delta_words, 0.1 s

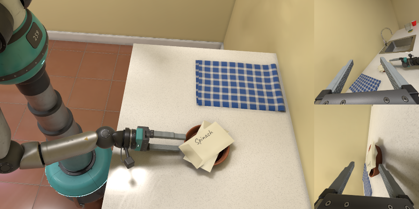R 79 768 377, 99 14 -1, -14 99 0, 71. L -42 435 735, 64 7 -76, -72 39 -57, 80. Camera 829, 1 83 56, 100 -1 0

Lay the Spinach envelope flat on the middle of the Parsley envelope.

R left 27 up 5 near 1 tipleft 1 L right 0
